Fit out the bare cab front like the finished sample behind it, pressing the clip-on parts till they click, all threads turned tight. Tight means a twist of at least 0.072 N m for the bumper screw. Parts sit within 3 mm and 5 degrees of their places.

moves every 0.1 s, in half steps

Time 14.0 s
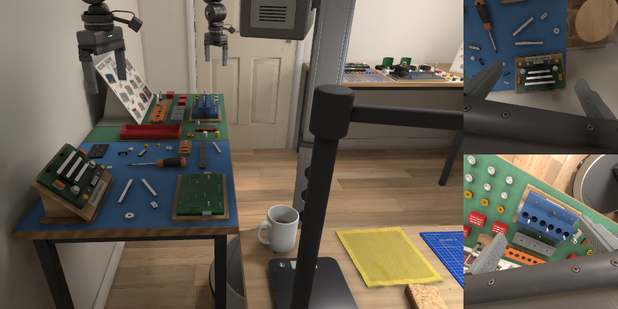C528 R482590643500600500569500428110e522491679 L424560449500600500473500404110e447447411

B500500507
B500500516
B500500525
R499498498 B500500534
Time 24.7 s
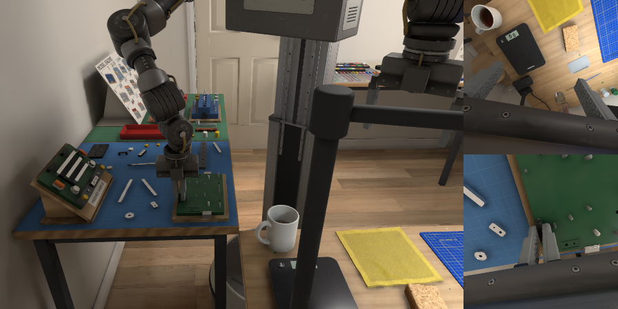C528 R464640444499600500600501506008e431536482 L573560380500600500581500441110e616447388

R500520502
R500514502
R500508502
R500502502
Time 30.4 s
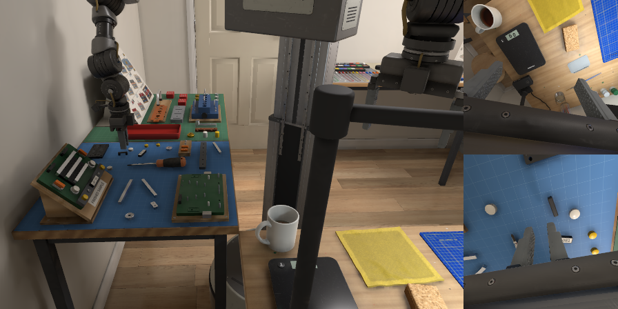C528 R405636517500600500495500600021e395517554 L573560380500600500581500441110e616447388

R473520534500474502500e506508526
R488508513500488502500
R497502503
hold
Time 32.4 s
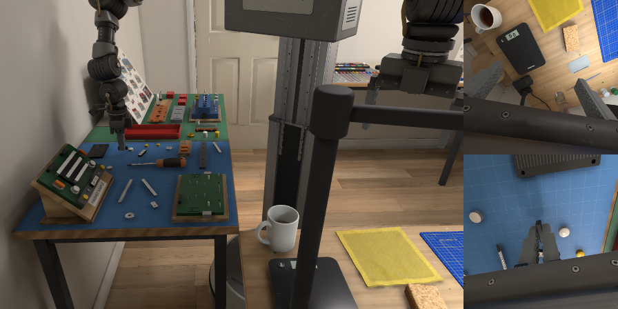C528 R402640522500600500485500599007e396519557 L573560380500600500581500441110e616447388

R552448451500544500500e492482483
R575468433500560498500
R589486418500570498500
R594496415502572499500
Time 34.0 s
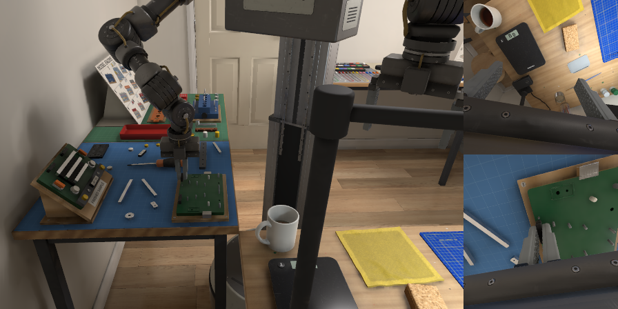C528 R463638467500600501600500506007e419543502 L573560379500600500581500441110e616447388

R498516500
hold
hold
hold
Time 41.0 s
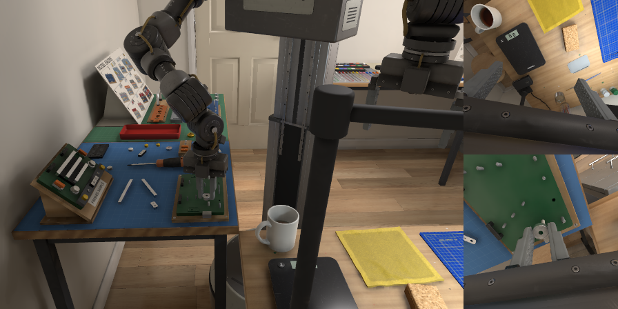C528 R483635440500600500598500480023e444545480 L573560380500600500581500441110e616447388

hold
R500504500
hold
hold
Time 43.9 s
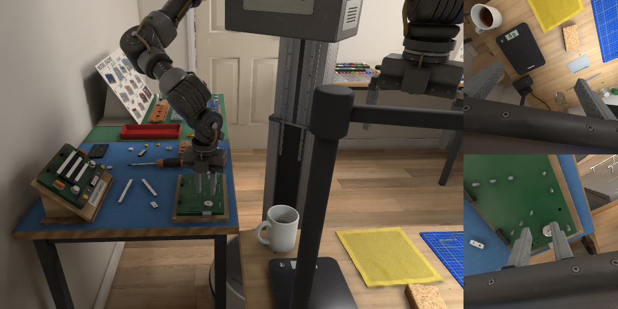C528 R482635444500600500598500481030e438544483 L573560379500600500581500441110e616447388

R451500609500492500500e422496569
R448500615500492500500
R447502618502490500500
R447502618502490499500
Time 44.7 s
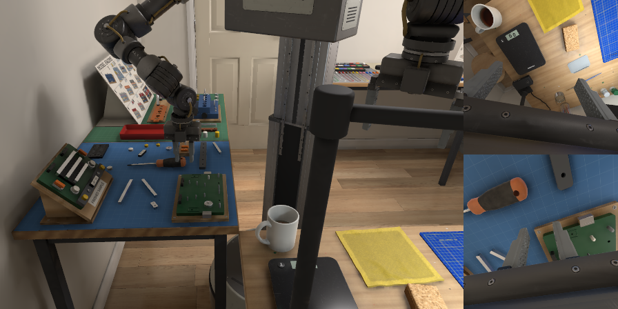C528 R461634492500600500600500494037e410542520 L573560380500600500581500441110e616447388

R448500615500492500500
R447502617502490500500
R447502617502490500500
R450506615500492500500e480454635
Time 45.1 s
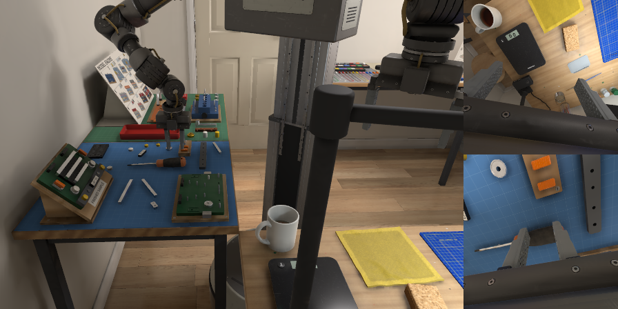C528 R450635515500600501600500500037e402536546 L573560380500600500581500441110e616447388

R451516609498492500500
R458522592500492500500
R468524568500494500500
R482518539500496500500
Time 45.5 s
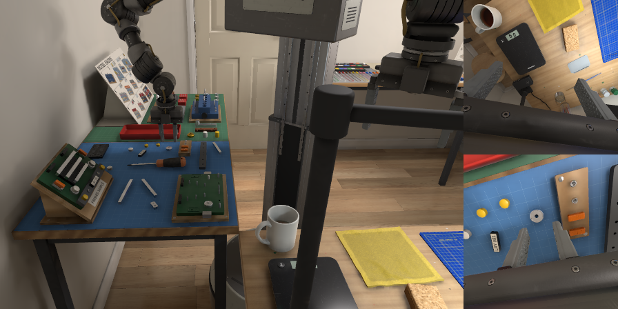C528 R441638534500600500600500505037e402529567 L573560380500600500581500441110e616447388

R492510514
hold
hold
hold
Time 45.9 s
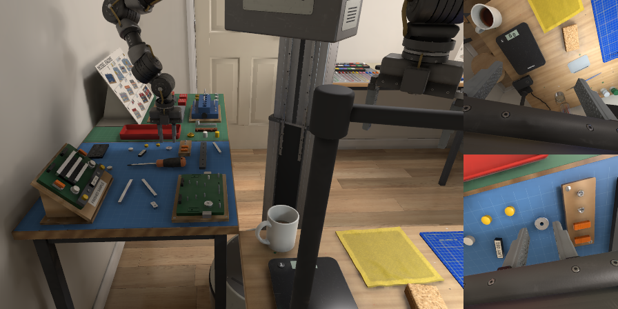C528 R440640536500600501600500506037e402529569 L573560379500600500581500441110e616447388

R502514499
R505528497
R505536497
R500532498
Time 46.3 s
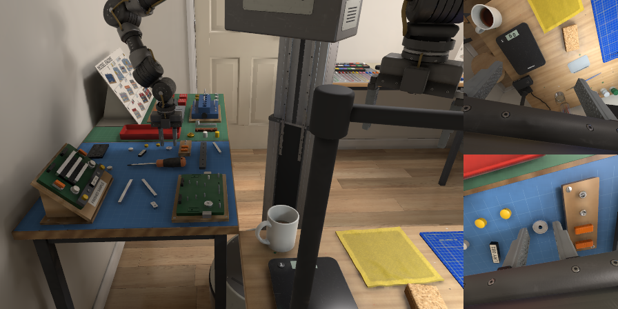C528 R441643536500600501600500506037e403532567 L573560380500600500581500441110e616447388

R500522500
R500512500498498500464
R500506500
hold
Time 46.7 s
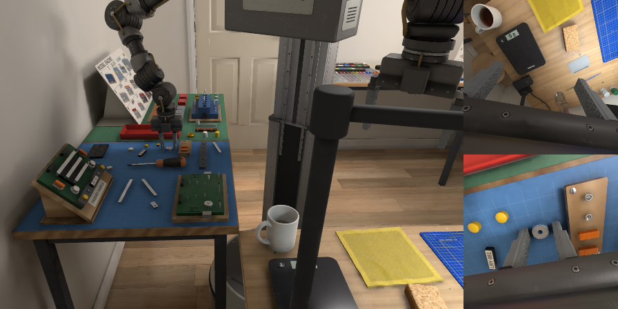C528 R441647535500600500600500506028e404534567 L573560380500600500581500441110e616447388

hold
hold
hold
R500498500
R500484502
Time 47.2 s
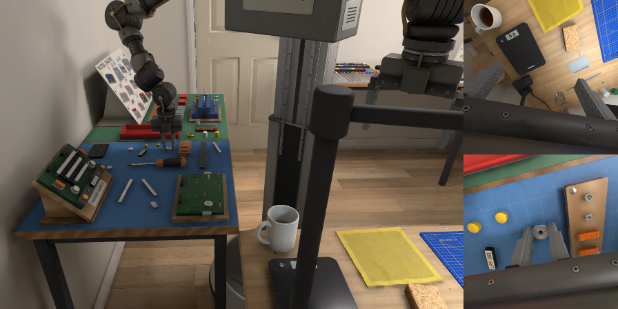C528 R441647535500600500600500506023e404534567 L573560380500600500581500441110e616447388

R500466498
R507446489
R517436473500498500500e486478484
R536448447500494500500e488502443
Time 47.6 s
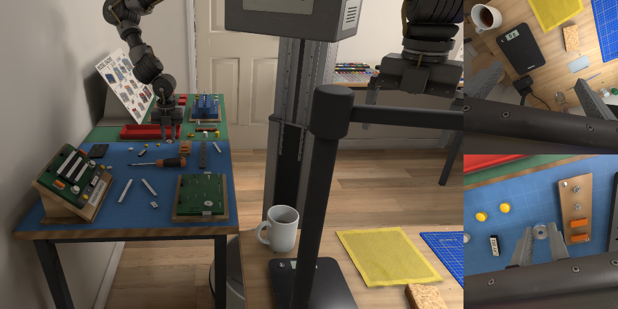C528 R442638533500600499600500507023e402529568 L573560380500600500581500441110e616447388

R553470421502490500500
R564488403502488500500
R568496396502488500500
R573500393500488500500
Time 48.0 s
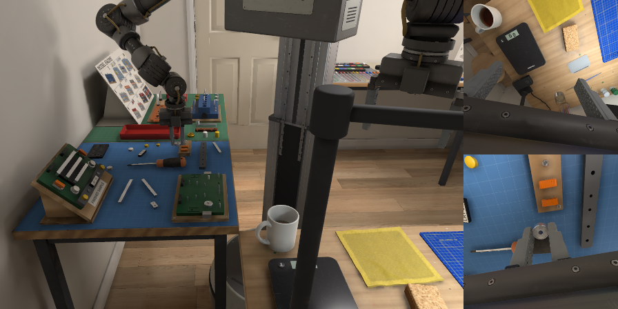C528 R454634516500600500599500514023e403538545 L573560380500600500581500441110e616447388

R573500395500488500500e544540344
R572500397500486500500e554528349
R571500394500486500500
R571500394500488500500
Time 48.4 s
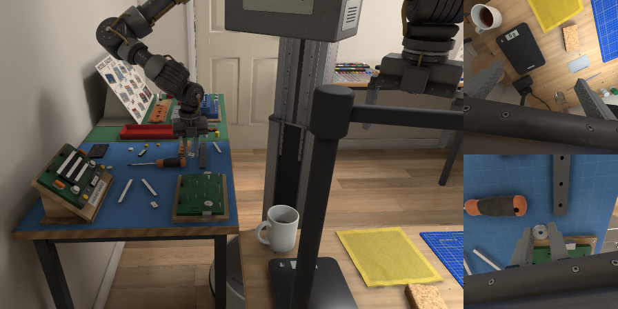C528 R469634495500600500597500523023e413544515 L573560380500600500581500441110e616447388

R572500399500488500500e570498371
R562504413500490500500e563490390
R547510430500490500500e553494423
R527516459
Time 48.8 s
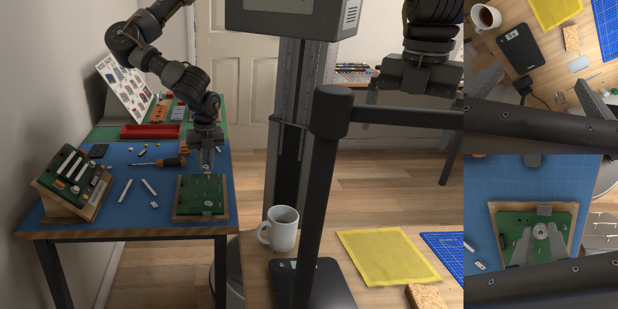C528 R481635477500600500595500530023e426544494 L573560379500600500581500441110e616447388

R511516482
R502512499
hold
hold
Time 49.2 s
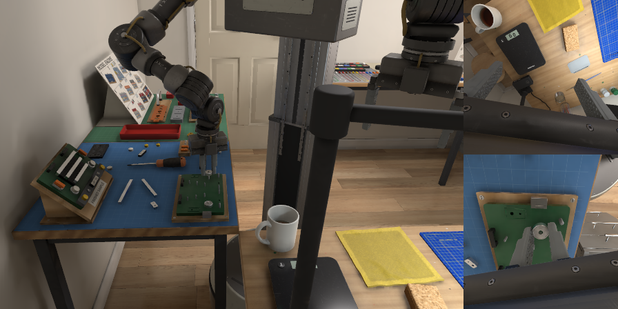C528 R482637475500600500595500531023e428546493 L573560380500600500581500441110e616447388

hold
R500504498
R500506498
R500508500
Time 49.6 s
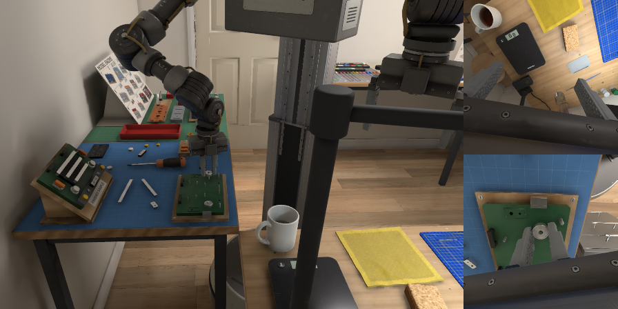C528 R483638474500600500595500531023e428546493 L573560379500600500581500441110e616447388

R500508502
R500508502
R500510500
R500512500
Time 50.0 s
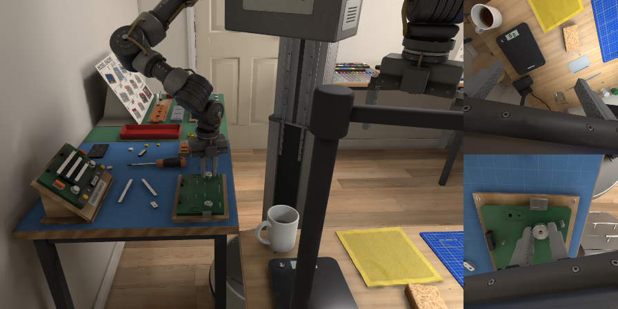C528 R483640475500600500595500531023e429547494 L573560380500600500581500441110e616447388

R500510500
R500510500
R500510500
hold
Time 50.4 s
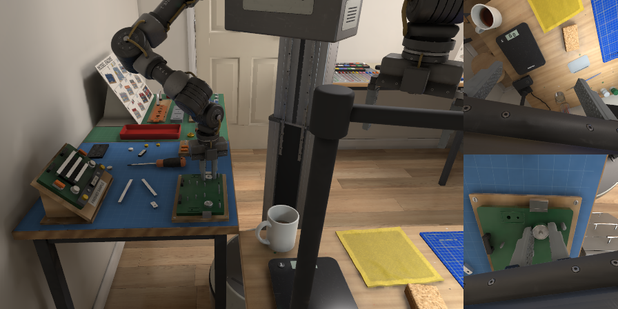C528 R483642474500600500595500531023e429548494 L573560380500600500581500441110e616447388

hold
R500504500500500500510
R500504500500500500506
hold
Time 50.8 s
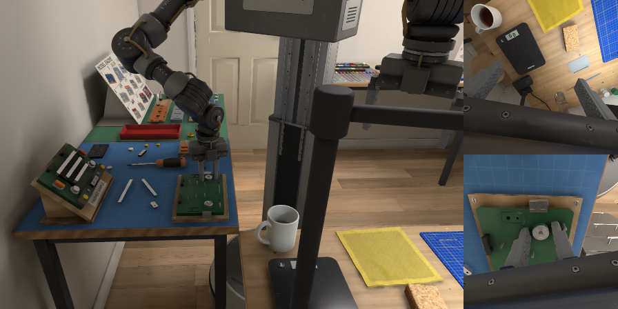C528 R483642474500600500595500531029e429548495 L573560380500600500581500441110e616447388

hold
R500498500
R500486500
R498472501
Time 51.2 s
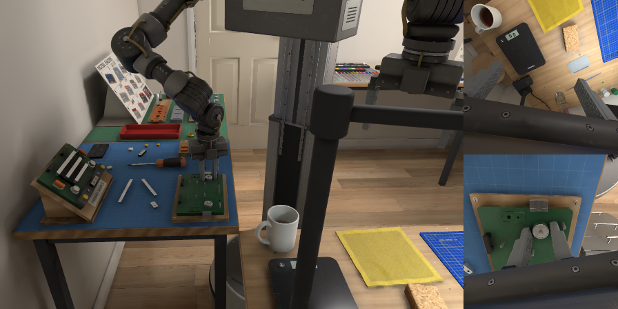C528 R483642474500600500595500531029e429548494 L573560380500600500581500441110e616447388

R491462504500498500500
R475462508
R440474516500494500500
R405490525500490500500e430462554
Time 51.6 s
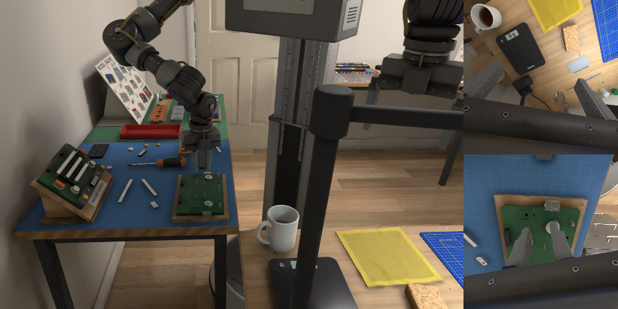C528 R475634477500600500594500534029e423543496 L573560379500600500581500441110e616447388

R378498533500490500500e418456576
R367500536500490500500e419454591
R362500537500488500500e425454598
R362500539500488500500e438454598
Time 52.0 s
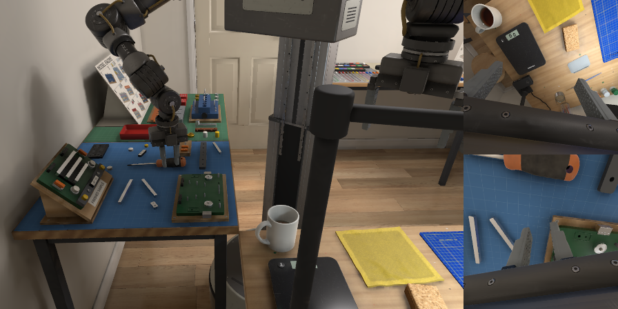C528 R448635483500600500591500541029e407534513 L573560380500600500581500441110e616447388

R362500537500488500500e448452590
R362500537500488500500e458454584
R362500537500488500500e466458574
R364502537500490500500e475464566
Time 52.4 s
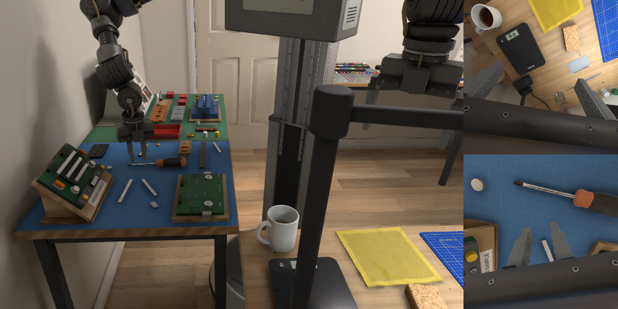C528 R424635490500600500588500548029e398525530 L573560380500600500581500441110e616447388

R367510536500490502500e483472549
R376520534500488502500
R404524527500490502500
R436522517500494500500
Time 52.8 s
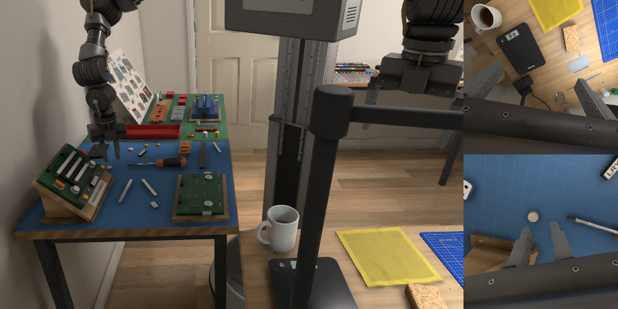C528 R398638497500600500584500554029e396522537 L573560380500600500581500441110e616447388

R471514507
R491506502
hold
hold
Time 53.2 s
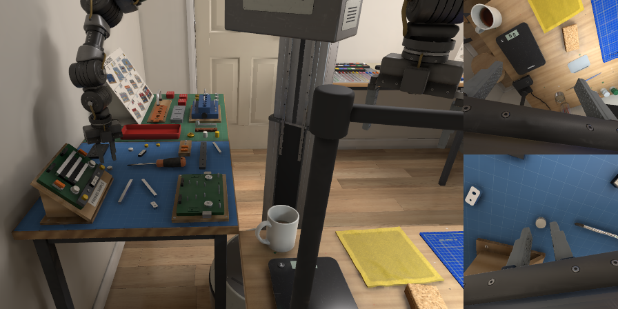C528 R396640497500600500584500555029e397523537 L573560380500600500581500441110e616447388

R500514498
R500528498
R502534500
R502532500
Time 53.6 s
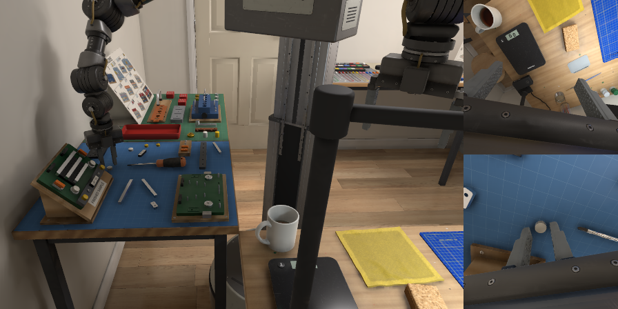C528 R396644497500600500584500555029e398526536 L573560380500600500581500441110e616447388

R500522500
R500514500500500502471
hold
R500502500
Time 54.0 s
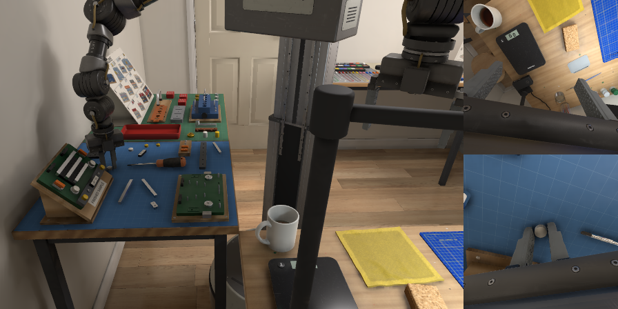C528 R396648497499600500584501555017e399528535 L573560380500600500581500441110e616447388

hold
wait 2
R500498500
R502484499
R507466496
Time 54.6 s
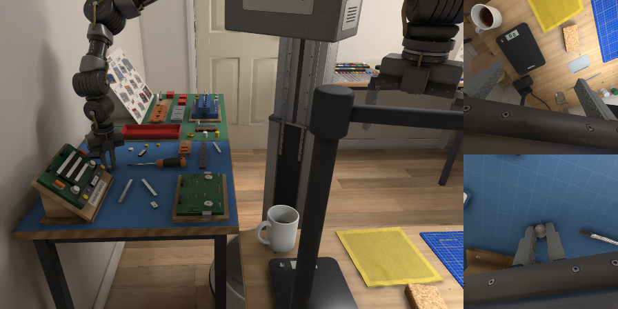C528 R396647497499600500584501555017e399528535 L573560380500600500581500441110e616447388

R525446484
R549436469e487462495
R577446452e495476470
R595468438e507500448
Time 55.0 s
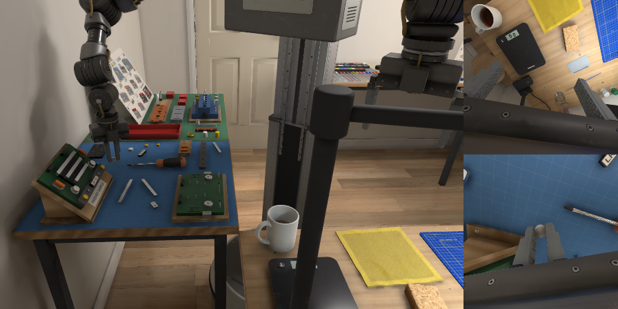C528 R405635491499600500584501555017e397522534 L573560380500600500581500441110e616447388

R605488430e518518430
R608496427e527526420
R610500427e533526413
R609502431e539526411
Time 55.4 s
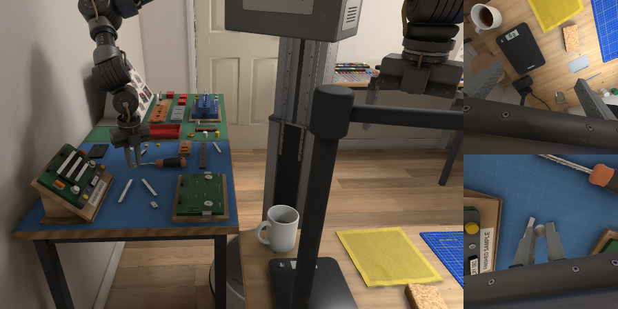C528 R426634477499600500584501555017e402526519 L573560380500600500581500441110e616447388

R606500432
R607500430
R607500430
R609500429e569522410
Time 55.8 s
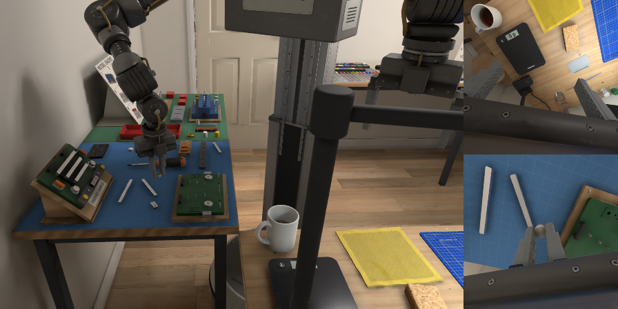C528 R445634465499600500584501555017e412532501 L573560380500600500581500441110e616447388

R605500430e574518414
R607500429e582516416
R609500431e586516421
R604500432e589514428
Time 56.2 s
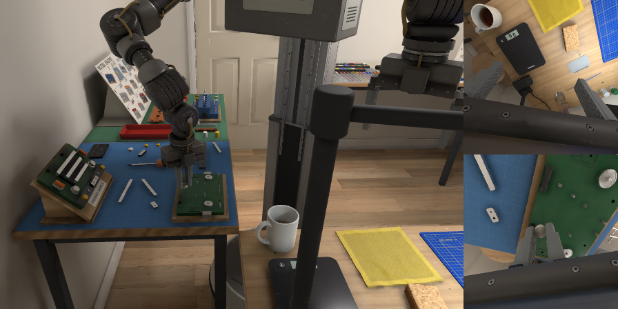C528 R469634449499600500584501555017e429535484 L573560380500600500581500441110e616447388

R589504442e583512443
R572510454e571512458
R542516474e547510477
R518518488
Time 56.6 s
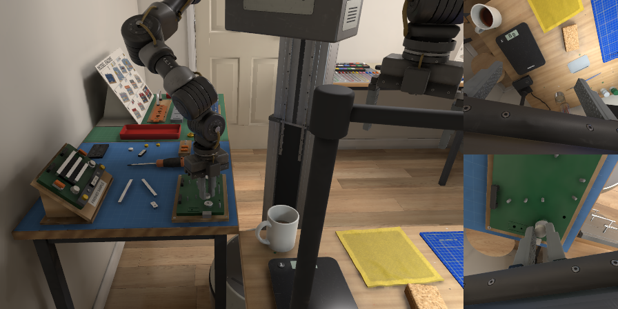C528 R484636440499600500584501555017e443538474 L573560379500600500581500441110e616447388

R502512499
hold
hold
hold
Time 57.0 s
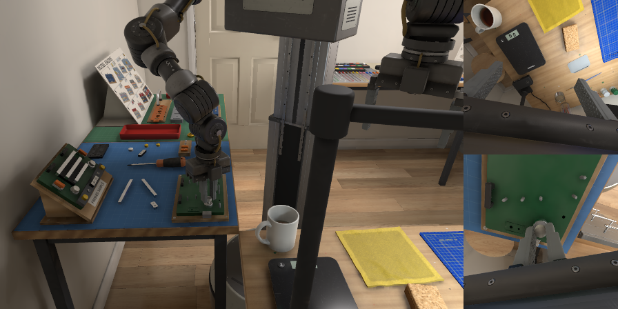C528 R485638440499600500584501555017e444539474 L573560380500600500581500441110e616447388

hold
R500502498
R498506500499500498500
R500508500
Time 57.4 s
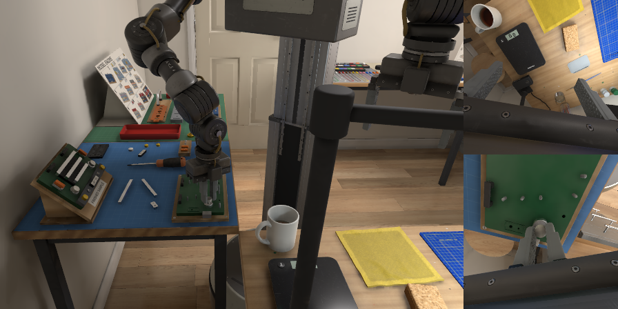C528 R485638439500600500584501555017e444539475 L573560380500600500581500441110e616447388

R498508501
R500510500
R500512500
R500514500
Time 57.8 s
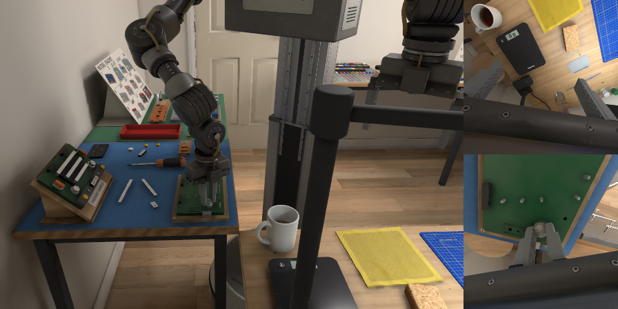C528 R484640440500600500584500555017e445540475 L573560380500600500581500441110e616447388

R500514500
R500516500
hold
hold
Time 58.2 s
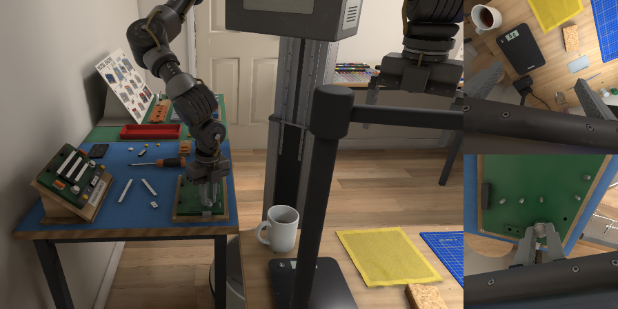C528 R484640440500600499584501555017e445540475 L573560380500600500581500441110e616447388

R500506500
R500498500
R500496500
R500496500500500500500
